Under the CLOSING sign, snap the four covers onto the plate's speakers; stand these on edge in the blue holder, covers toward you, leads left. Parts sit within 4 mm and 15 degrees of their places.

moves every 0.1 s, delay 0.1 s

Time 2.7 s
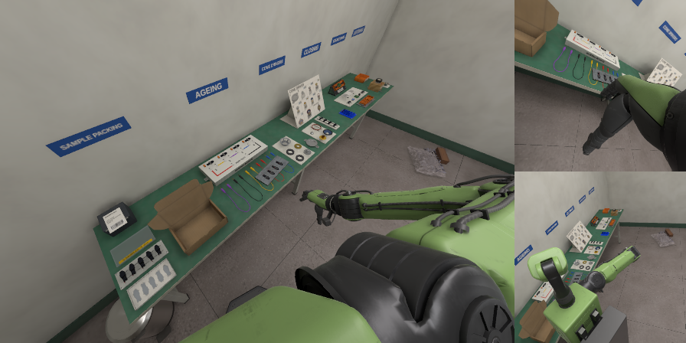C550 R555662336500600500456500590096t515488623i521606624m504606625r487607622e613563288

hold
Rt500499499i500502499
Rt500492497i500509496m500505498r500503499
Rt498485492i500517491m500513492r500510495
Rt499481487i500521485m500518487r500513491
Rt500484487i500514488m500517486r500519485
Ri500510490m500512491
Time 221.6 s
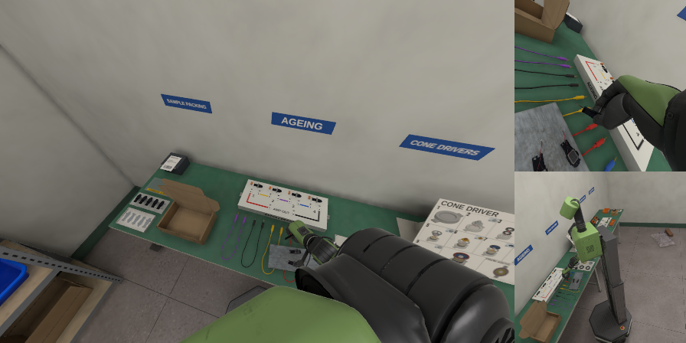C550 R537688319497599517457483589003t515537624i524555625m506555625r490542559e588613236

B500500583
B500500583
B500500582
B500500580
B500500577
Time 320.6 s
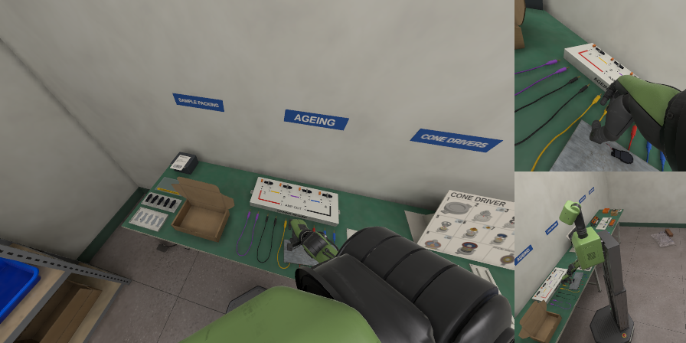C550 R537695322486599499499500600030t518518616i517580621m505545591r490540566e581619240

Ri506510500m502546515
Rt499492498i504505499m502527501
Rt499497499
Rm500504499
hold
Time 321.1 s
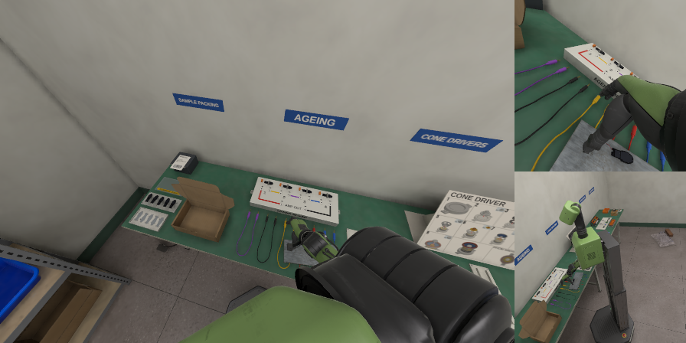C550 R537695322486599499499500600096t515489623i524605625m507605625r490540566e581619240

hold
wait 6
R492500502500497497500t500506501i500497501m500497500
R484500505500493494500t500516501i500489501m500488500
R477499508500490493500t500516501i500489501m500487500
R472499509500487492500t500513500i500489500m500488500
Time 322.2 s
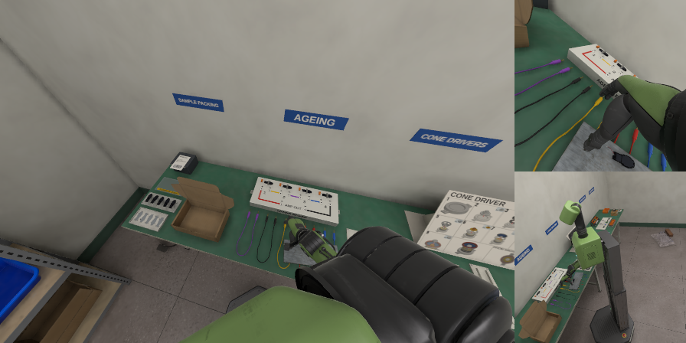C550 R534695323490599499494501600091t515495624i524601626m506602625r490540566e577621240

R470500509500486492500t500514500i500489500m500488500
R471500509500486492500t500515500i500489500m500488500
R471500509500486493500t500515500i500489500m500488500
R471500508499487494500t500511500i500489500m500488500
R475500507499489495500t500509500i500488500m500488500
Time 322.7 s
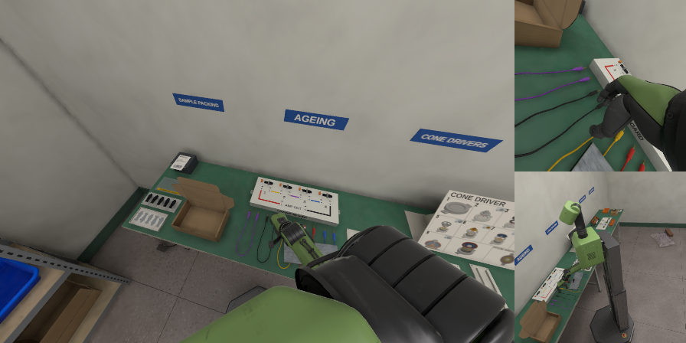C550 R520695328505600499470503595048t515519624i524582626m506581625r490540566e561629244

R481500505500491496500t500508500i500487500m500488500
R490500503500495498500t500507500i500487500m500488500
R497500500t501503499i500497499m500498499
Rt502517495i499491497m500492497r500500498
Rt500500499i500498500m500499500r500500499
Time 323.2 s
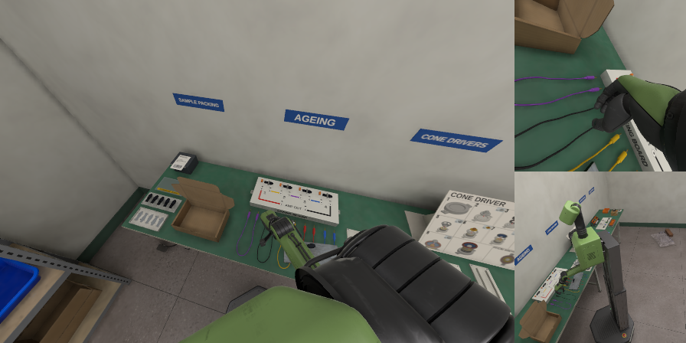C550 R512695331511599499458506590018t515531624i524564626m506564625r490540566e553632247

Rt501512496i499491498m500492498r500500498
Rt502522490i498486495m499488495r500500497
Rt500499501i500499500m500499500r500500501 B500500497
Rt500502500i500499500m500499500r500500499 B500500489
Rt499486505i501506502m500507504r500500503 B500500475
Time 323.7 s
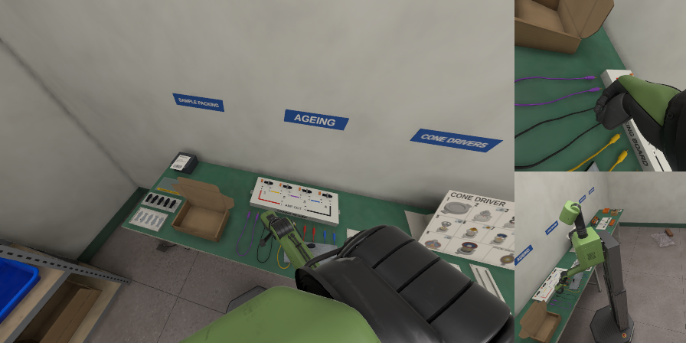C550 R512695330511599499458506591000t516546619i523555623m506554622r490540563e553632247

Ri501505502m500505503 B500500461
B500500448
R501500500 B500500439
B500500431
B500500428
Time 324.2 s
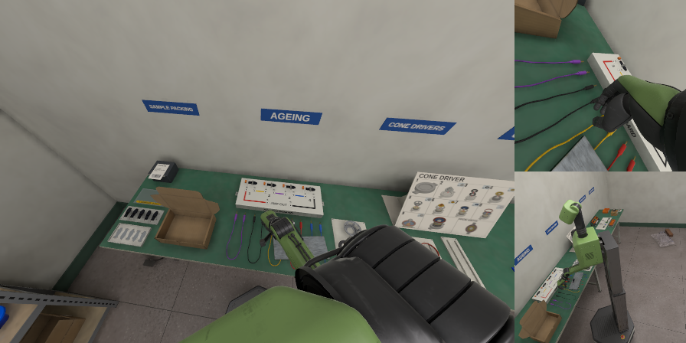C550 R512695330511599499458506591014t515533624i524561625m506561625r490540566e553632247

B500500426
B500500428
B500500433
B500500441
B500500451
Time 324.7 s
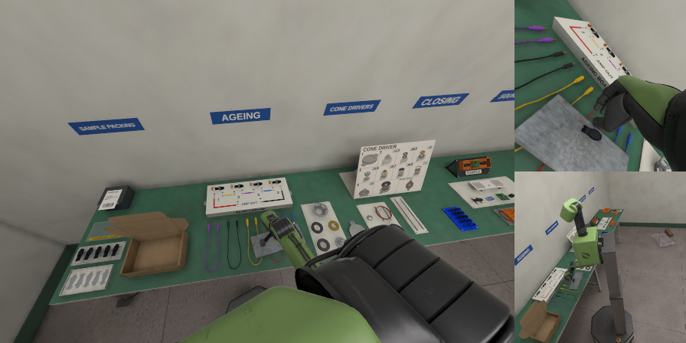C550 R512695330511599499458506591014t515532624i524561625m506561625r490540566e553632247

B500500464
B500500478
R499499500
hold
hold
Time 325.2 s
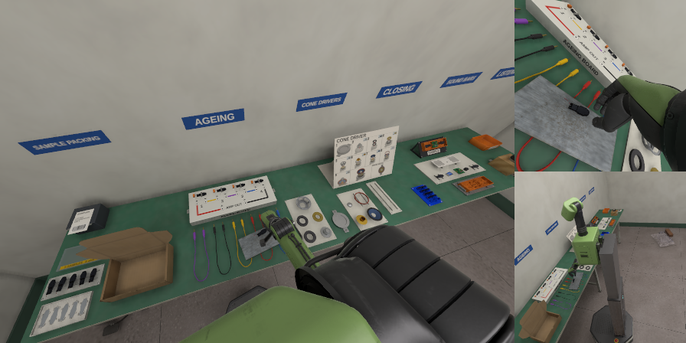C550 R512695330511599499458506591014t515532624i524561625m506561625r490540566e552632247

hold
hold
hold
hold
hold
R495506499501499501500t500505500i500495500m500495500
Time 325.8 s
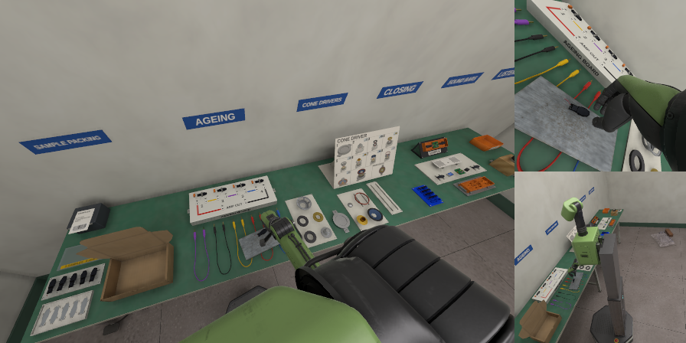C550 R512695330511599499458506591014t515532624i524561625m506561625r490540566e553632247

R490513497502498502500
R487516496503497503500t500505500i500494500m500494500
R488515497503497502500t500504500i500494500m500494500
R493513498t500504500i500494500m500494500
R497511499501500501500t500504500
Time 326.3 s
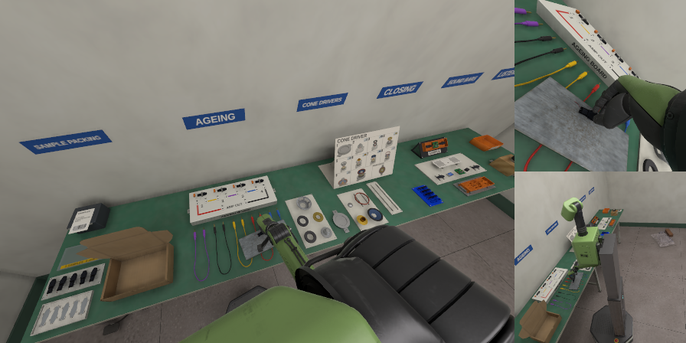C550 R507702329508600503454501589000t515539624i524554626m506553626r490540566e549632245

R500513500t500502500m500499499
R501515499t500505498i499497498m500497498r500500499
R502515497t501507497r500500497
R503513498t502511497i500499500m500496499
R504504499t502511497m500497499r500500497
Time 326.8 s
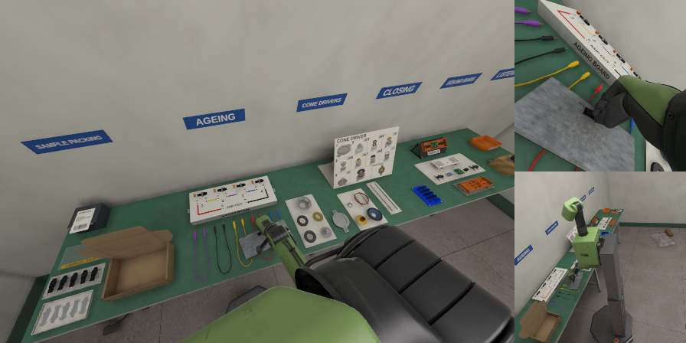C550 R506705331506600505454498589000t514539624i522546623m506549624r490540564e547633247

R504496499t503513496m500496498r500500497
R503494500i499499499r500500497
Rt502511496m499496498r500500497
Rt502513496i499496498m499495498r500501497
Rt502514495i499495498m499494497
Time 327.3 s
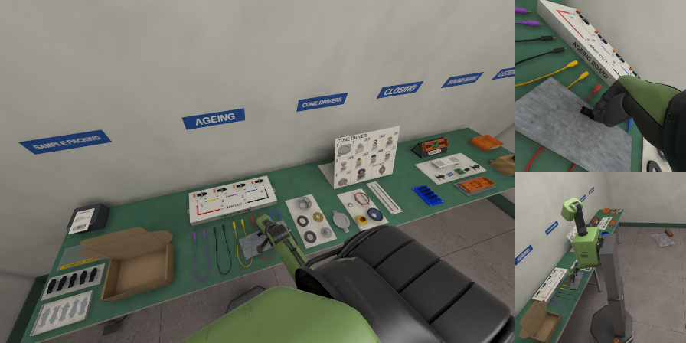C550 R506703329507600503454500589000t514541624i523549625m506549625r490540560e548633245

Rm499495497
R504497503500499499500t501507497i499500499m499500498r500500501
R507494506501499497500t501494499i501510501m500510500r500499505
R508493507501499497500t501485501i500517501m500515501r500499506
R507494507501499498500t500485501m501514501r500499506
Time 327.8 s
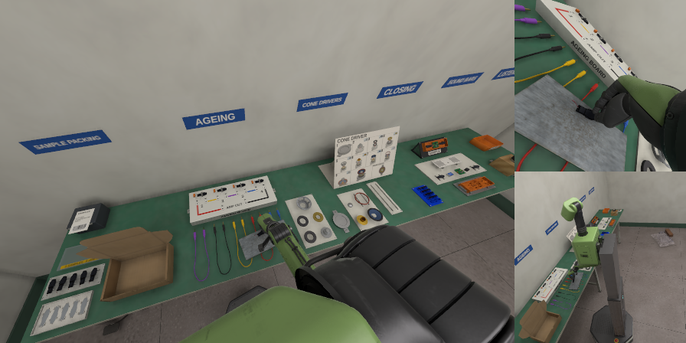C550 R509701331509599504453501588000t515540623i524554625m506555624r490541561e549632246

R504496505t500490501i500509500
R502499502500500499500
R501500501m500501500
hold
hold
hold
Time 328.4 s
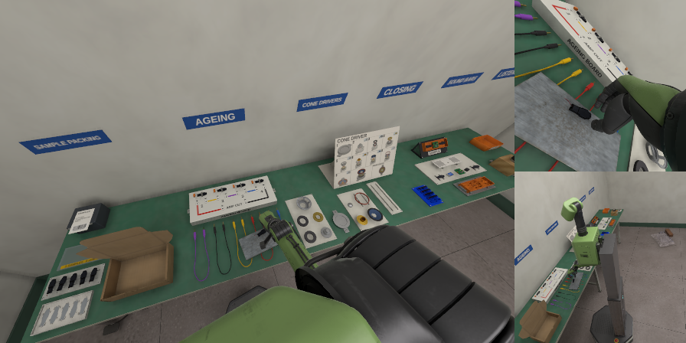C550 R510700333511599505453501588025t515527625i524567626m507567625r490540566e551632247

hold
R497501498499501501500
R493503497497502501500
R491504496495503502500
R491505496495504502500
R493509496496503502500
R495511496497502502500
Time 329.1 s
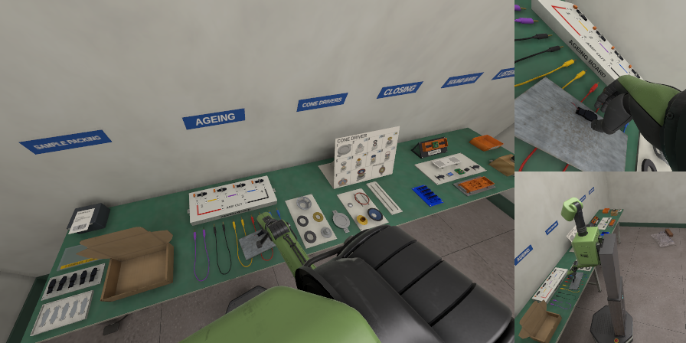C550 R507701331509600498457505590025t515527625i524567626m507567625r490540566e548633248

R500508490501501502500
R506503482504500503500
R510501477504500503500
R511502476504500503500
R510501477504500503500
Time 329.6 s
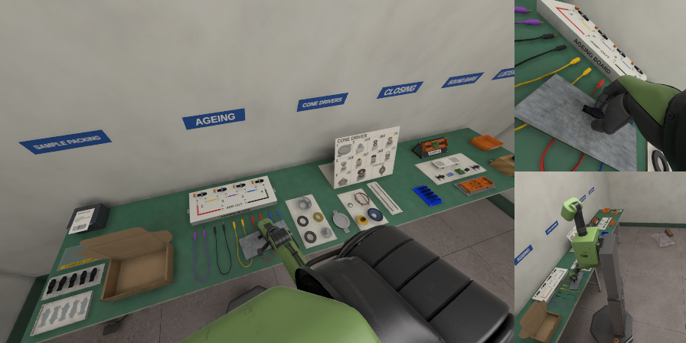C550 R508705324504600500458501591025t515527625i524567626m507568625r490540566e550632241

R510501479503500502500
R508502482503500502500
R506501486504500503500
R505502489505500504500
R503502493506500504500
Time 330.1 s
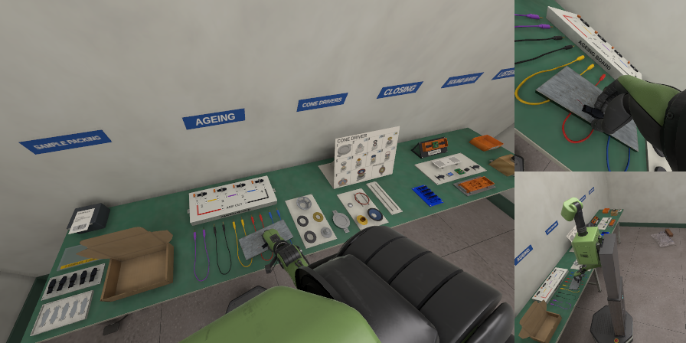C550 R513705314499600508458493591025t515528624i524567626m507567625r490540566e556628231

R502502495506500504500
R502501495506500504500
R502501495506500504500
R503501495505500504500
R503501494504500503500
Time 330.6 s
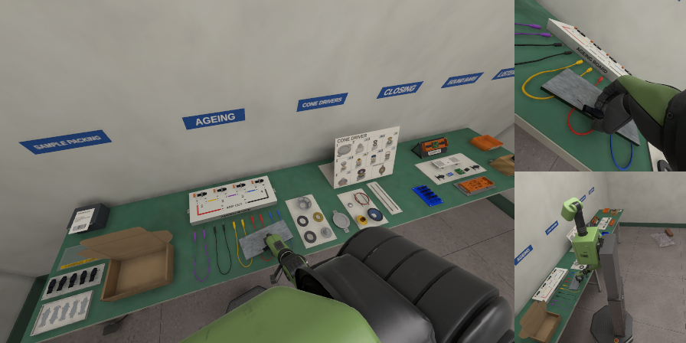C550 R514706311491598519459479589025t515527625i524567626m507567625r490540566e559625227

R503501493503500503500
R503500494506500505500
R502499496510500507500
R501499500
R501500504500500500500
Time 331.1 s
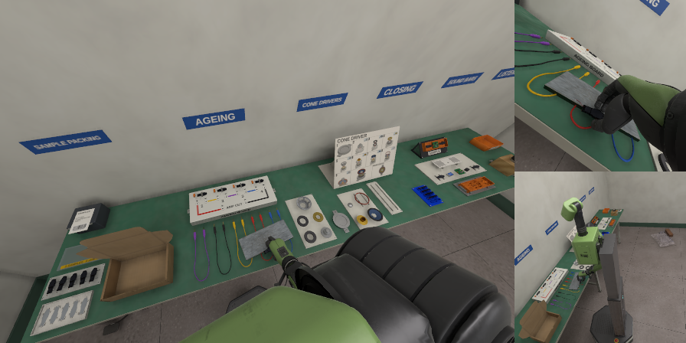C550 R515706309483594530462466586025t515527625i524567626m507567625r490540566e560624224

R499500506
R498500507
R498500505
R498500503
hold
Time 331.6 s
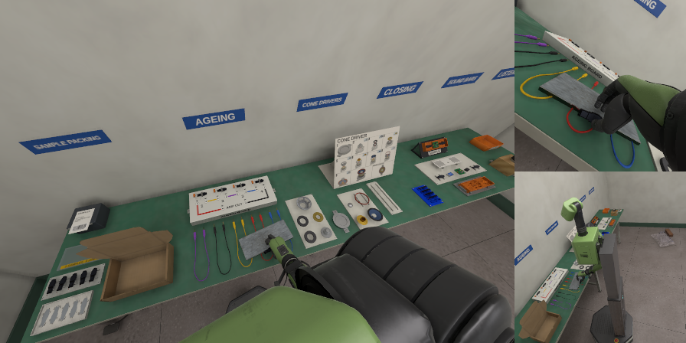C550 R515706311483594530462466586025t515527625i524567626m507567625r490540566e560625226

hold
R501500499
R502500497
hold
hold
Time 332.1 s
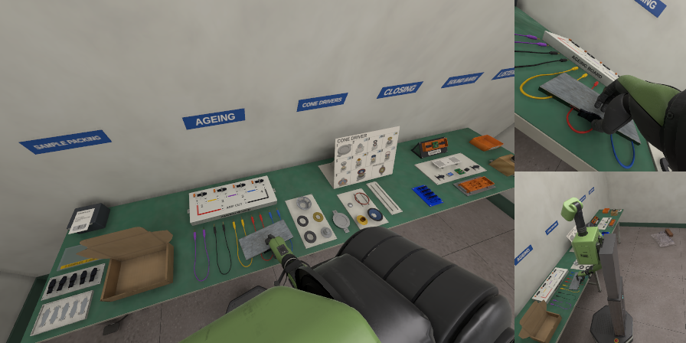C550 R515706311483594530462466586025t515527625i524567626m507567625r490540566e560624226

hold
R498500497t500506500i500494500m500495500
R497500496
R497500496t500506500i500494500m500495500
R499500498t500505500i500494500m500495500
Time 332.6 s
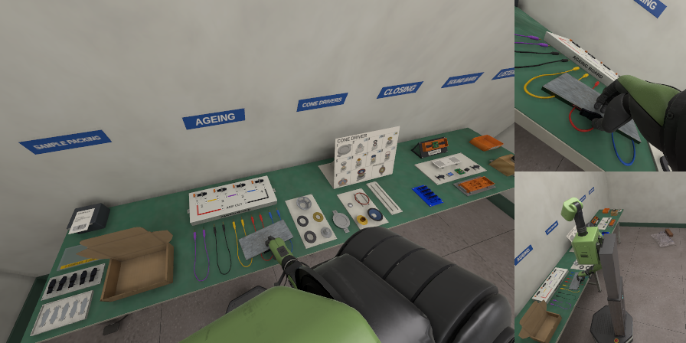C550 R514706310483594530462466586017t515531625i524562626m507563625r490540566e560624225

Rt500505500i500494500m500495500
R501501499t500505500i500494500m500495500
Ri499493500m500495500
Rt500500499i499499500m500495500
Rt500505498i499497498m500498499
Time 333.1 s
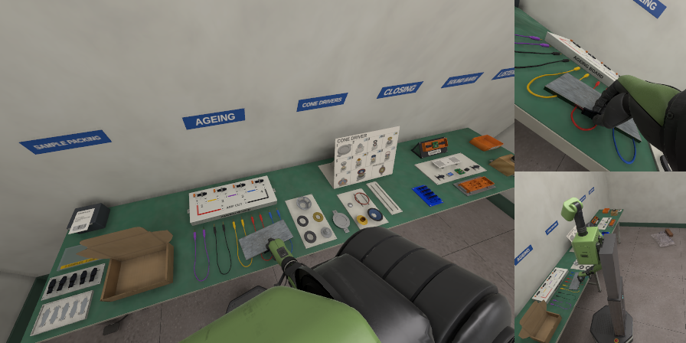C550 R514706309483594530462466586005t515536625i524555627m507556626r490540566e560624224

Rt501509497i499496497r500501498
Ri500497498r500500497
R500499500t501508498m499497499r500500497
R500495500499500500500i499496499r500500497
R500488500r500500497
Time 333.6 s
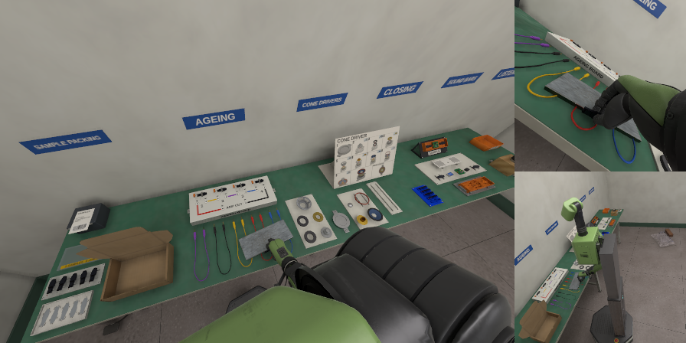C550 R514706309483594530462466586003t515538624i524554626m507556625r490540563e560624224

R501480501498500499500r500501497
R505475503497500498500
R515472508496499497500
R527473513495499495500
R537480517495499494500
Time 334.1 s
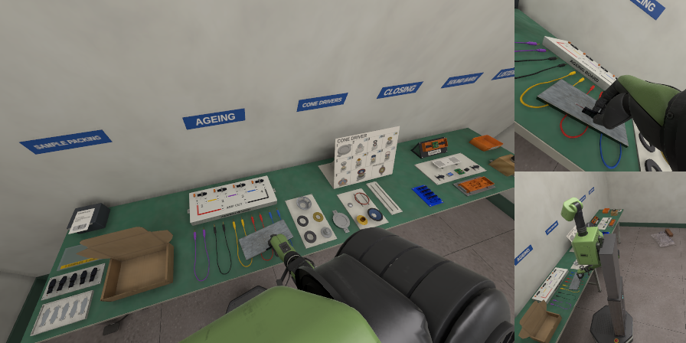C550 R518695311485596525460471587003t515537624i524554626m506555626r490541559e567621223

R541488518495500493500
R536493516496500494500
R526496512498500495500
R513498507
R504499504500500498500
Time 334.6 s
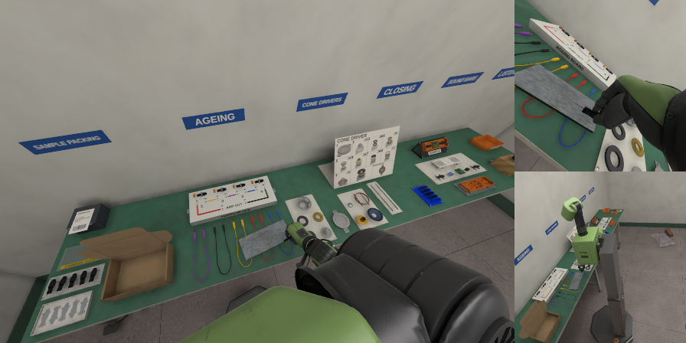C550 R536688318495598517457483589003t515537624i524554626m506555626r490541559e587612235

hold
R500500501
hold
hold
hold
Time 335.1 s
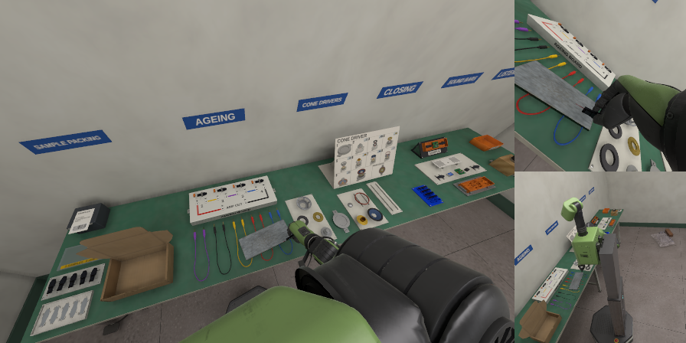C550 R538688319497599517457484589003t515537624i524554626m506555626r490541559e589612236

hold
B500500503
Rt500507498m500497498r500501499 B499500510
B499500518
B499500526
R499500500 B499500532
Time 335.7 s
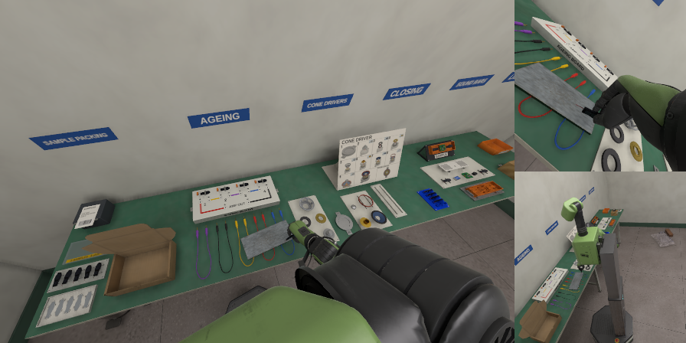C550 R538688319497599517457483589002t515537624i524554626m506555625r490542559e589612236

B498500539
R499500500 B497500545
B497500551
B497500557
B497500562
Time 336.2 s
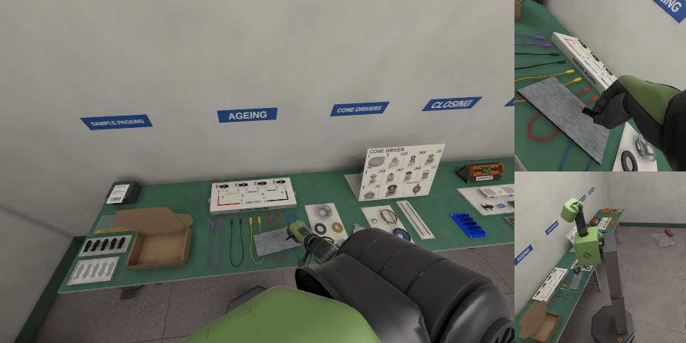C550 R538688319497599517457483589002t515537624i524554626m506555625r490542558e589612235

B496500567
R499500500 B496500571
B496500575
B496500578
B496500580
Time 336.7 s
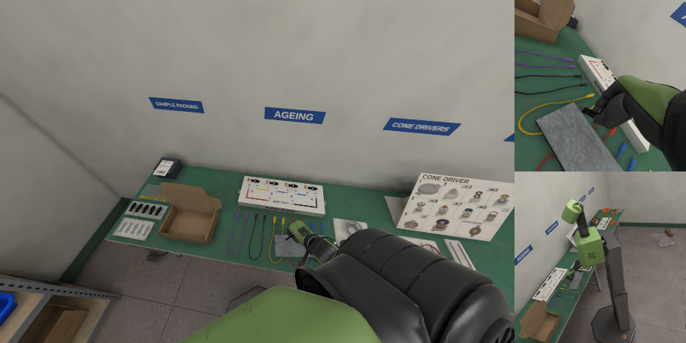C550 R537688319497599517457483589002t515537624i524554626m506555625r490542558e589612234

B496500582
B496500584
B495500585
B495500585
B495500584
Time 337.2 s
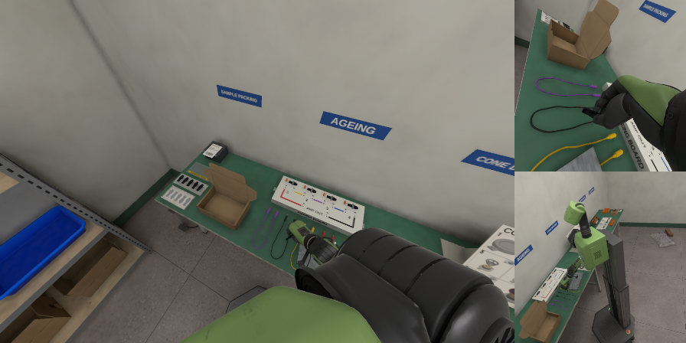C550 R538688319497599517457484589002t515537624i524554626m506555625r490542558e589612233

B496500583
B496500581
B496500579
B496500575
B496500572
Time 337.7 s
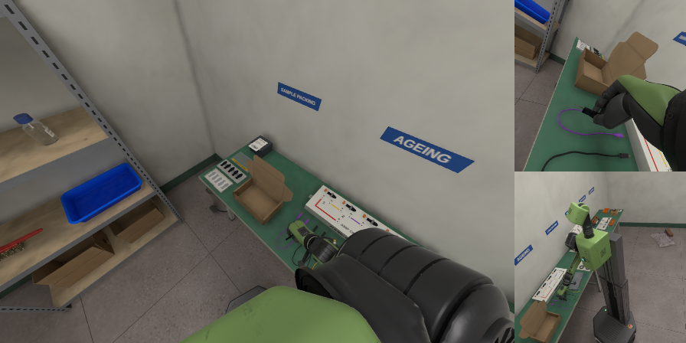C550 R538688319497599517457484589002t515537624i524554626m506555625r490542558e589612234

B496500567
B496500562
B497500557
B497500552
B497500544
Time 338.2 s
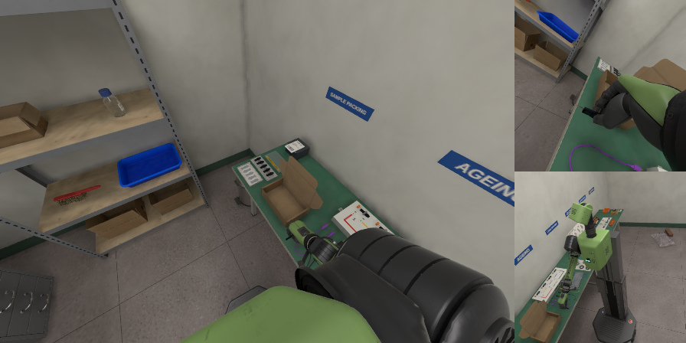C550 R537688319497599517457484589002t515537624i524554626m506555625r490542558e589612234

B498500538
B498500532
R501500500 B499500525
B499500517
B499500510
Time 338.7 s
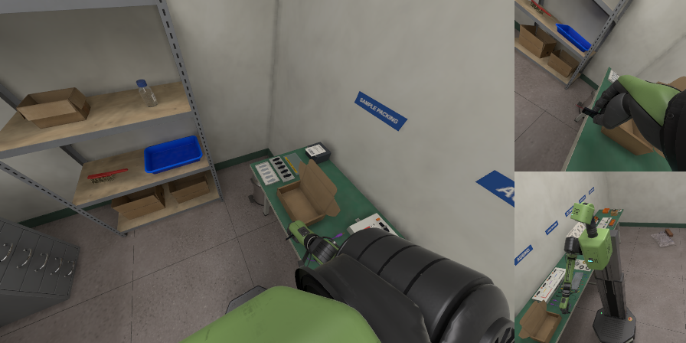C550 R538688319497599517457484589002t515537624i524554626m506555625r490542558e589612236

hold
B496500500
B490500499
B484500500
R501499498 B478500500
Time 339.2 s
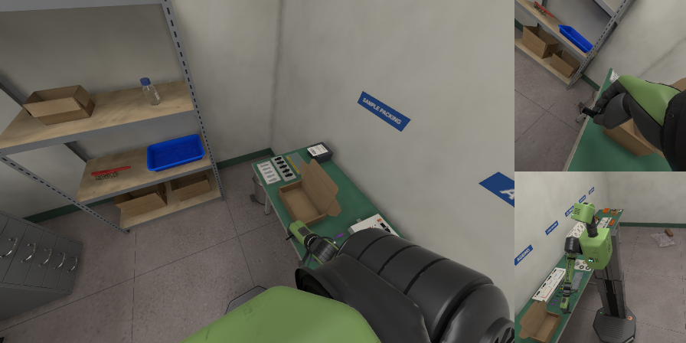C550 R538688319497599517457484589002t515537624i524554626m506555625r490542558e589612236

B472500501
B466500501
B461500501
B456500501
B451500501
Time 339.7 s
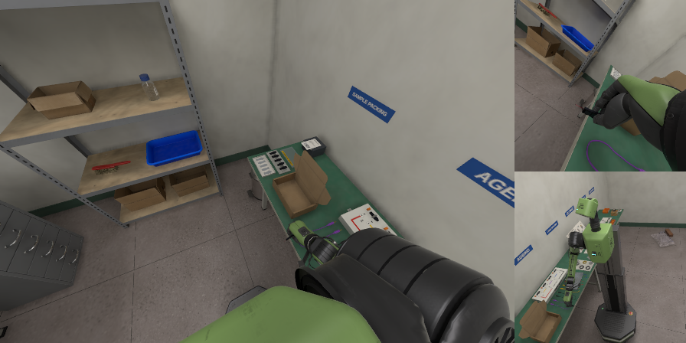C550 R538688319497599517457484589002t515537624i524554626m506555625r490542558e588612238

B446500501
B442500500
B438500500
B435500500
B433500500
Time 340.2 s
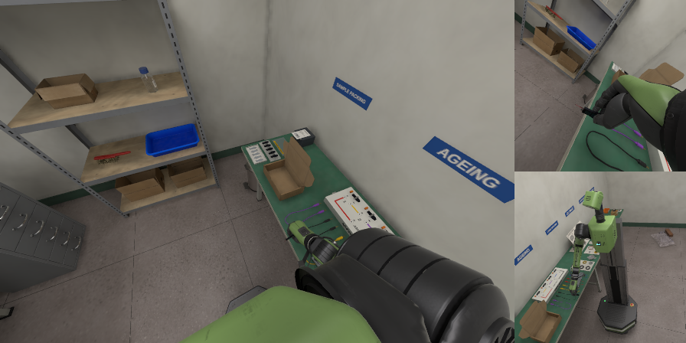C550 R538688319497599517457484589002t515537624i524554626m506555625r490542558e587612239

B431500500
B429500500
B427500500
B426500500
B426500500
